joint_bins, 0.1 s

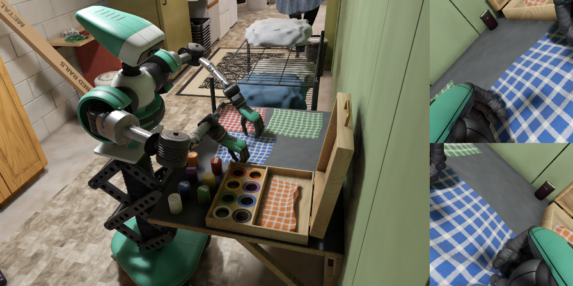R joints 93 22 -107 114 -145 75 -81, 442 53 14, 4 5 -100, 99 14 4, 6, tips 16 39 123, 21 60 125, 5 59 125, -12 55 122, -28 56 109. L joints 74 83 -87 126 51 -39 39, 456 246 21, 3 -4 -100, -94 35 -5, 38, tips 15 -20 124, 21 -74 125, 3 -73 125, -13 -74 122, -28 -76 110. Torso joints 219. Base. Camera 725 -1030 837, -28 79 -55, 96 28 -8

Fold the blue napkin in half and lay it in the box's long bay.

128 128 128 128 128 128 128 26 128 128 128 128 128 128 128 128 128 128 128 128 128 128 128 128 129 128 129 127 128 129 120 128 129 128 128 127 128 128 126 128 128 126 128 128 127 128 128 128 128 128
